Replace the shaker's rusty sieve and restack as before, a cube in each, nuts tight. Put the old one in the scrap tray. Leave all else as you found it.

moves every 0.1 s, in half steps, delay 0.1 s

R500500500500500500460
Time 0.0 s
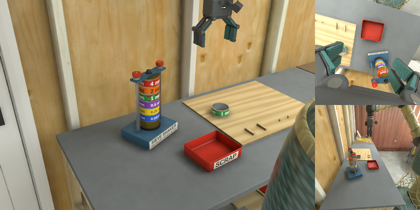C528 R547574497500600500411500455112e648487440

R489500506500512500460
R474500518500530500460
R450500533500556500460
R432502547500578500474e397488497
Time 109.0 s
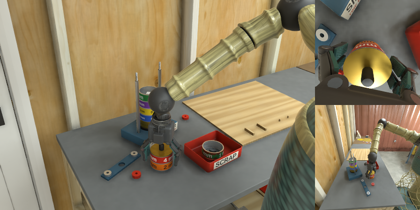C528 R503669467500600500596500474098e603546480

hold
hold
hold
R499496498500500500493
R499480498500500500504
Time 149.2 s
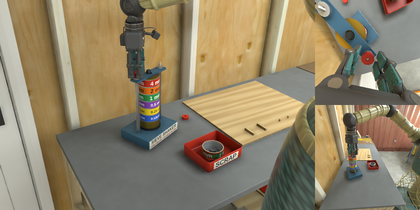C528 R481601503500600500500500400042e591517463

R500500500498390501500e518536526
R499500498500390500500
R499500498500394500500e512536523
R499500498500396500500
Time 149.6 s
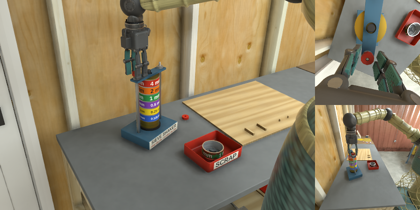C528 R481601504500600500574500432042e595524469

R500502500500396500500e510532519
R500500500500396500500
R500500500499396498500e507532517
R499500498499398498500
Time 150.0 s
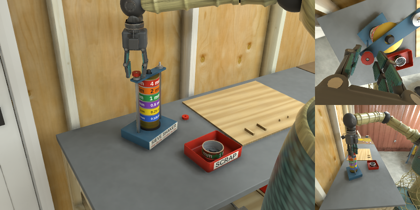C528 R481601504500600500600500505042e597531473

R499502498500426500500
hold
R502498499500494500500
hold
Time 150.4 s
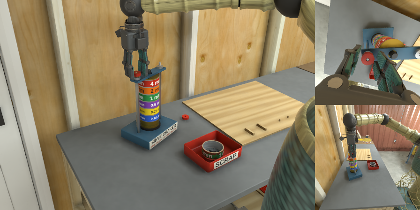C528 R481601503500600500584500554042e598535475

hold
R500500500500506500481
R499500498500518500500e500502500
R499500498500552500500
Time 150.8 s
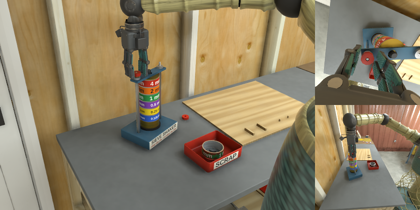C528 R481601504500600500585500553036e598535475

R500500500500586500500e494478489
R500500500500602500500
R500500500500606500492e492472484
R500500500502604499500
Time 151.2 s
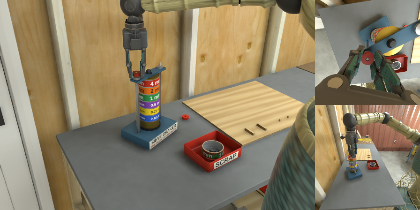C528 R481601504500600500600500501028e597531473

R500500500502604499500e490470481
R500500500502606499500
R500500500502608499500e486466478
R500500500502608499500
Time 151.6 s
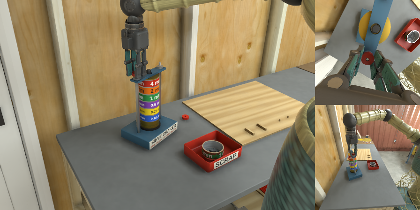C528 R481601504500600500570500428028e595524469

R500500500502608499500e483466473
R500500500502610499500
R500500500502610499500
R500500500502608499500e479466468
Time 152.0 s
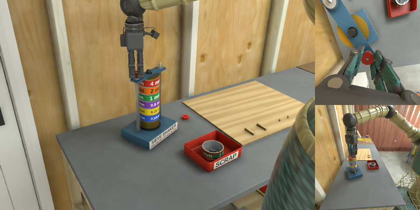C528 R481601504500600500495500400028e591517463

R500500500502608499500
R500500500502610499500
R499500498502608499500e472468463
R499500498502610499500
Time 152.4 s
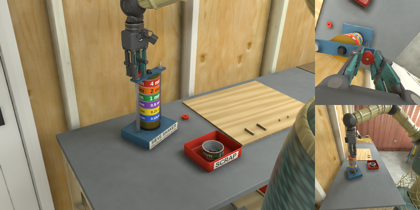C528 R481601504500600500423499436028e586509456

R500500500502610499500
R500498500502608499500e463474456
R499498498502610499500
R500498500500610500500
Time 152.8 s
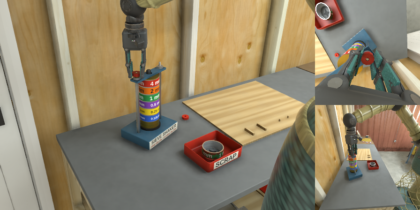C528 R481602504500600500401500514028e579503447

R499498498500610500500e458480454
R499498498501608497500
R499498498501608497500e454486452
R499498498502578499500
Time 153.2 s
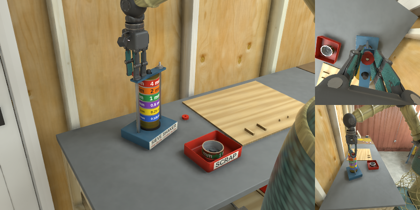C528 R481602504500600500443500582028e570499437

R500498500500534500500
hold
hold
R500498500500492500514
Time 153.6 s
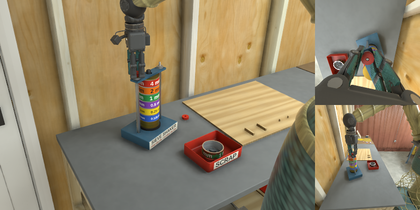C528 R481602504500600500475500597028e566498432

R499498498500480500500
R499500498500446500500
R500502500500410500500
R501502502499394498500e544518549
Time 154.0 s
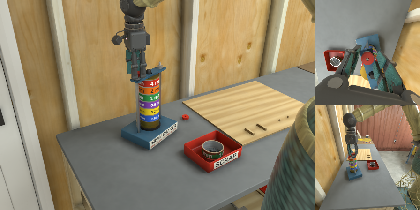C528 R481601503500600500456500590042e568498435

R501500502499392498500
R500498500500392500500
R499500498500392500500e540524547
R501500497500392500500
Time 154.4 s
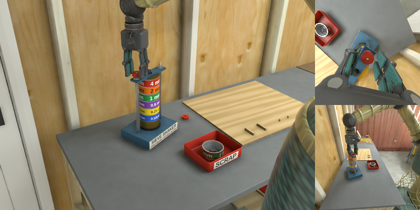C528 R481602504500600500404500530042e577502445

R500502500497392499500
R500500500497390499500e532534544
R499500498500390500500
R500500500500390500500e529534539
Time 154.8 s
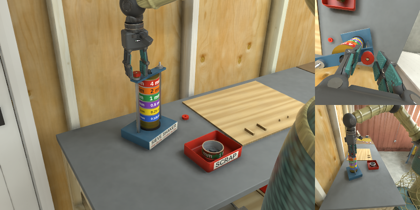C528 R481601504500600500413500450042e584508454

R499500498500390500500
R500502500500392500500
R500500500499390498500e521536532
R500500500499390498500
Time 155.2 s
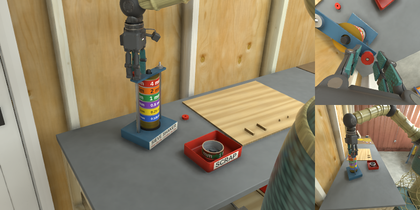C528 R481602504500600501479501402042e590515462

R500500500498390501500e518538531
R499500498498392501500
R499500498500392500500e513536525
R499500498500392500500
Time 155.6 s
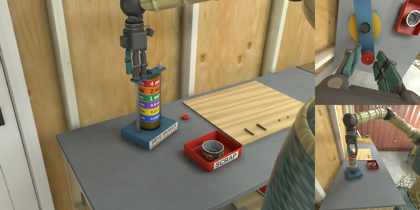C528 R481601504500600500566500425042e595525470

R499502498500396500500e510532519
R500500500500396500500
R500500500499394498500e508534519
R499498498500396500500
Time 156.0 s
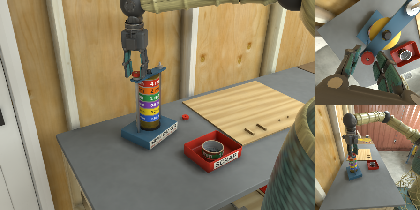C528 R481602504500600500599500485042e597530472

R499502498500398500500
R500500500500428500500e503520510
R500500500500468500500
hold
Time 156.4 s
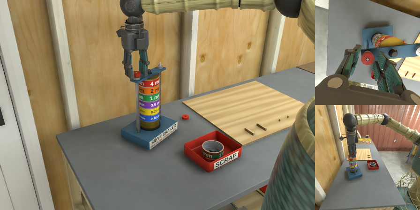C528 R481601504500600500585500552042e598535475

hold
R499498498500506500479
R499498498500518500500
R500498500500552500500
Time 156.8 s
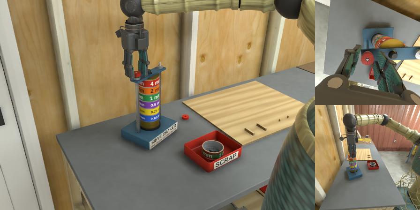C528 R481602504500600500585500553041e598536476

R499498498500586500500e494478489
R499498498500600500500
R499498498500606500500e493472483
R499498498500604500490
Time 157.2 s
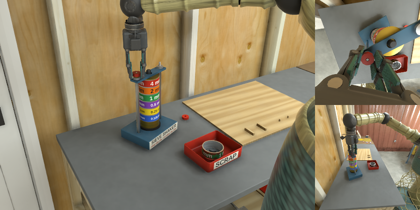C528 R481602504500600500600500501028e597531473

R499498498500602500500e491470482
R499498498502604499500
R499498498502606499500e489468479
R499498498502604499500
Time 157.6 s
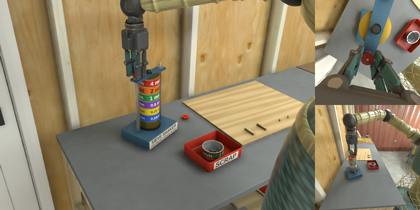C528 R481602504500600500571500429028e595525469

R499498498502604499500
R499498498502604499500e484468474
R499496498502602499500
R499496498502602499500
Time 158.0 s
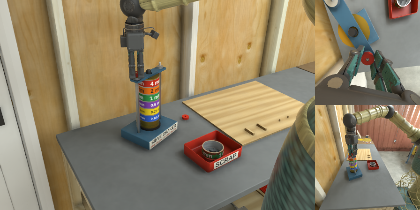C528 R481602504500600500489500401028e591516463

R499496498502604499500e478466466
R499496498502604499500
R499496498502600499500
R499496498502574499500e482478474
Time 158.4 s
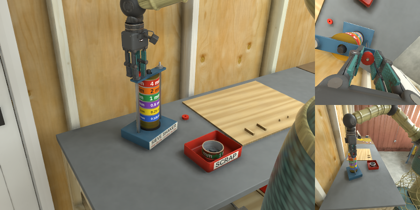C528 R481602504500600499429500430028e587511457

R499496498502548499500
R500496500502536499500
R500496500502534499500
R500496500502534499500
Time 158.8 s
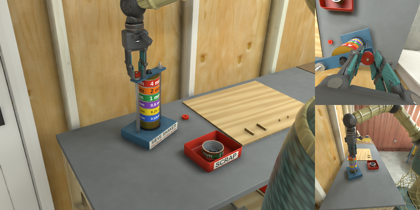C528 R481602503500600499406500467028e584507453

R499496498502534499500
R499496498502534499500
R499496498502534499500
R500496500502534499500e490492489
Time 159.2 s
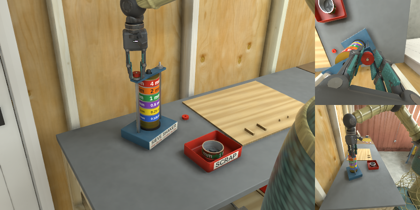C528 R481602503500600499400500493028e581505450

R500496500502534499500
R500496500502534499500
R500496500502534499500
R500496500502534499500
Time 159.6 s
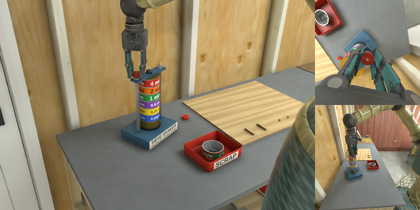C528 R481602503500600499402500518028e579503447

R500496500502534499500
R500496500502526499500
R500496500502518499500
R500500500500496500500
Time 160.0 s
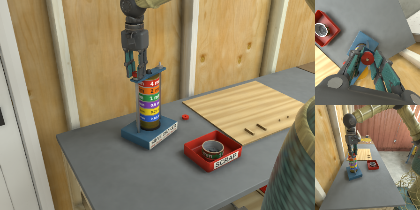C528 R481602503500600500408500539028e577502444

hold
hold
hold
hold
R500498500500498500518
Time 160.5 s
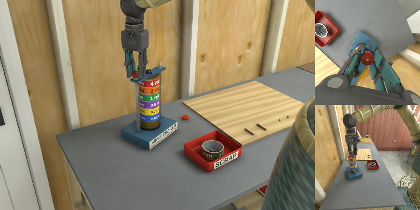C528 R481602504500600499408500539028e577502444

hold
R501494497
R501492497
R500480500
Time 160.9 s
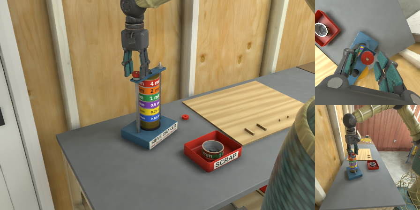C528 R481602503500600499407500538046e577502444

R500466500
R504462503500498500500
R510468506500496500500
R519482515500490500500
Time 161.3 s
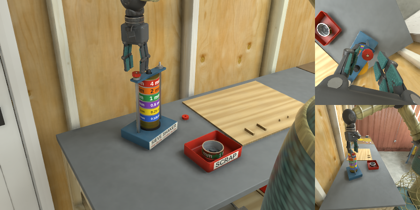C528 R481596504500600500407500537046e578500443

R530494527500482500500e529504521
R550500544500470500500e545512535
R569500559500460500500e561514543
R585500571500450500500e571518549
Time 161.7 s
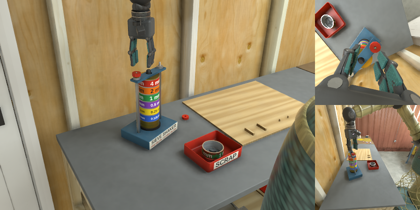C528 R488593510500600500403500524046e585500447

R591500579500446500500e576522550
R594500580499444498500e577528548
R594504580501444497500e575532544
R590516577502444499500e571536544
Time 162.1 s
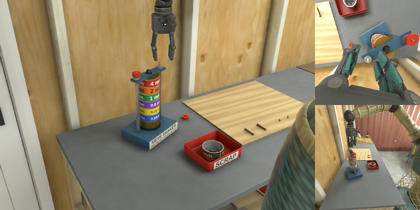C528 R508593526500600499401500484046e601505458

R585534573500444500500e563542544
R573564561500444500500e552550543
R555592548500444500500e540558542
R531610529502444499500e526562541
